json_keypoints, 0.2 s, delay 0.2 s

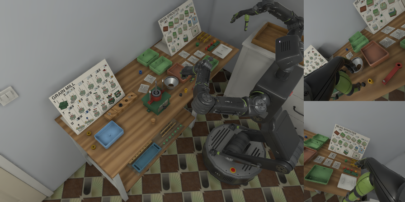R 435 -313 316, 4 25 -97, 98 -18 0, 96, tips 15 -12 123, 21 106 124, 4 106 125, -13 107 122, -28 104 102. L 483 184 152, 0 0 -100, -100 -1 0, 37, tips 15 -21 124, 24 -73 126, 6 -73 125, -10 -40 66, -22 -39 60. Base. Camera -12 1082 1287, 39 -43 -81, -75 -66 -1
{"right": {"points": [429.7, -342.2, 431.9, 377.7, -302.2, 315.9, 491.8, -322.9, 315.6], "thumb": [15.0, -12.0, 123.1], "index": [21.1, 105.6, 124.2], "middle": [4.0, 106.3, 125.3], "ring": [-12.5, 106.7, 121.6], "little": [-28.1, 104.4, 102.2]}, "left": {"points": [482.8, 184.5, 272.0, 454.4, 184.2, 152.0, 511.2, 184.7, 152.0], "thumb": [15.3, -21.2, 124.5], "index": [23.6, -73.1, 125.7], "middle": [6.4, -73.0, 125.3], "ring": [-9.9, -40.1, 66.3], "little": [-21.6, -39.3, 59.7]}, "base": [0.0, 0.0, 0.000]}

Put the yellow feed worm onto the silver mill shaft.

{"right": {"points": [429.8, -342.1, 431.9, 377.8, -302.1, 315.9, 491.9, -322.8, 315.5]}, "left": {"points": [483.5, 181.3, 233.1, 455.1, 181.0, 113.1, 511.9, 181.5, 113.1], "thumb": [15.4, -20.9, 124.5], "index": [23.6, -73.3, 125.7], "middle": [6.4, -73.2, 125.4], "ring": [-9.9, -40.2, 66.4], "little": [-21.0, -39.3, 59.5]}, "base": [-0.2, -0.1, -0.001]}
